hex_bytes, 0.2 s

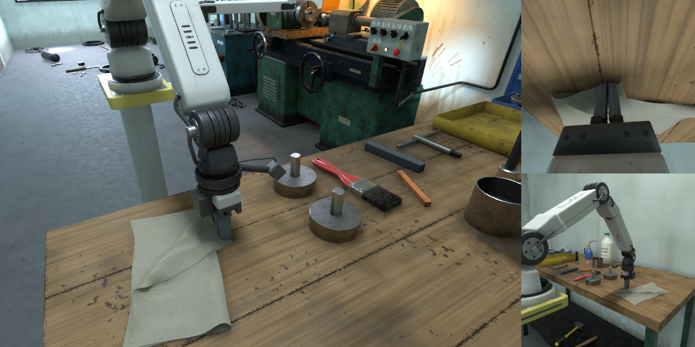R -66 365 419, 0 100 0, 52 0 -86, 2. Camera 379, -1 52 86, 100 1 0

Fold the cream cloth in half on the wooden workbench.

7FC7FE7AD7F78117FFE95
